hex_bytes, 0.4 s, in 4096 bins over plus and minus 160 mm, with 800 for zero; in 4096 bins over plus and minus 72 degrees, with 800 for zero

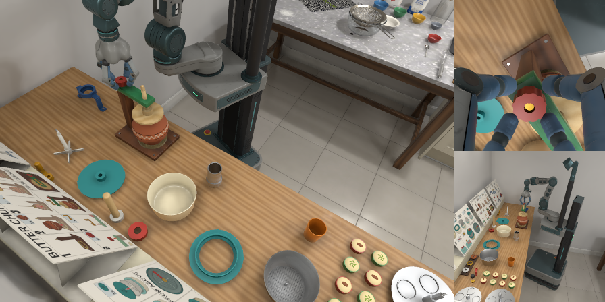R -320 665 816, 0 100 0, 94 0 -34, 46, tips 0 -33 158, 33 0 157, 0 32 158, -33 0 157. Base. Camera 921, 5 79 62, 100 -7 0

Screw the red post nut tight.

7FC8027F98038012B8C0580084C8007CE8007F58007C27FF8308007F5800800800
